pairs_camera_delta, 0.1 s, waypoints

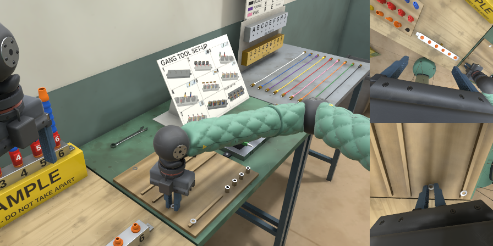R -33 225 908, 0 85 53, 90 23 -36, 14. L -258 86 522, 0 85 53, 39 -49 78, 110. Camera 1559, 0 -85 -53

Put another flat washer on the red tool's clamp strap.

R: position x=+0 y=-5 z=-4 rotation rx=+0.0 ry=-0.3 rz=-0.2 grip=-2 | L: position x=+0 y=+0 z=+0 rotation rx=+0.1 ry=+0.0 rz=+0.0
